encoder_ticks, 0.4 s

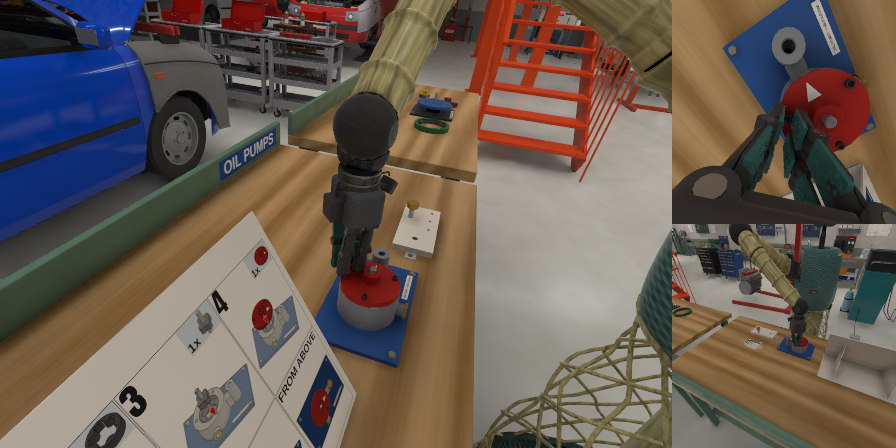R joints 123 24 44 114 -70 -52 -141, 650 -56 93, 0 0 -100, -53 85 0, 11. Torso joints 673. Base. Camera 633 423 477, 8 -83 -55, -99 -14 8
3445,2318,2546,3348,1248,1459,443,11,673,0,0,2048

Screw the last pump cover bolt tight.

3456,2309,2529,3345,1265,1475,520,6,673,0,0,2048
